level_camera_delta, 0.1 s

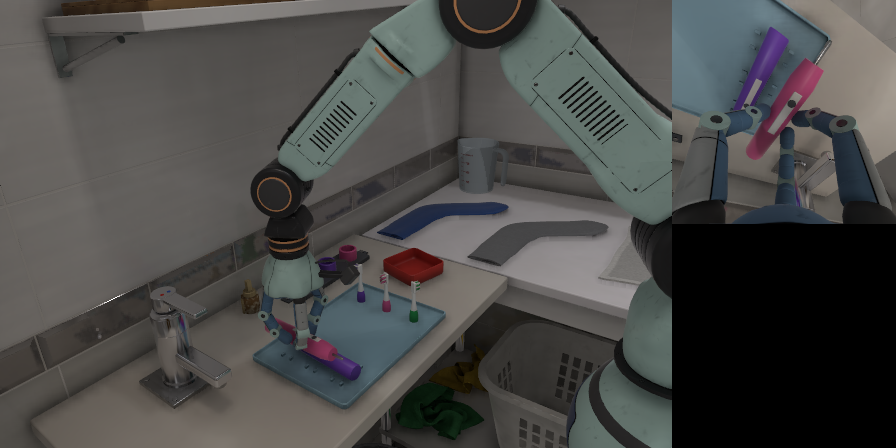R -89 491 700, 0 100 -2, -67 -1 -74, 23, tips 0 -26 146, 12 12 143, -12 12 143. Base. Camera 573, -2 39 92, 100 6 0

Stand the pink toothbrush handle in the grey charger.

R504495526491519500485t500512496i496493496m504493496 B500500500
